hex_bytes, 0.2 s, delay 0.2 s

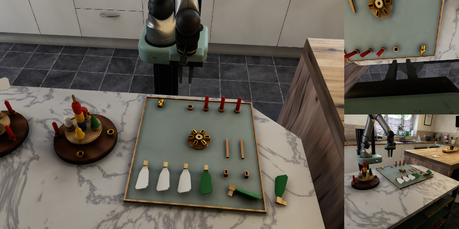R 50 689 842, 0 100 0, -100 0 7, 22. Base. Camera 1699, 0 72 70, 100 0 0

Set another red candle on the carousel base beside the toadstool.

81169D8B88017FC80DCBC800800800
